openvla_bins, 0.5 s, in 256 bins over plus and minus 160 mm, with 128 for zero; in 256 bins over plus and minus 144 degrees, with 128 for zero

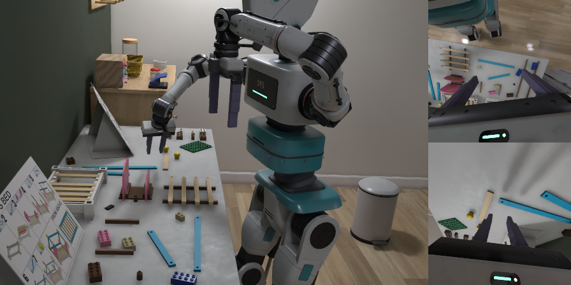R -249 32 1956, -20 63 75, -95 7 -31, 42. L 23 -75 1293, -6 94 33, 37 33 -87, 128. Base. Camera 772, 6 -94 -33

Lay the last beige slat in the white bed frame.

158 139 161 130 139 133 83 128 128 128 128 128 128 255 128 128 128
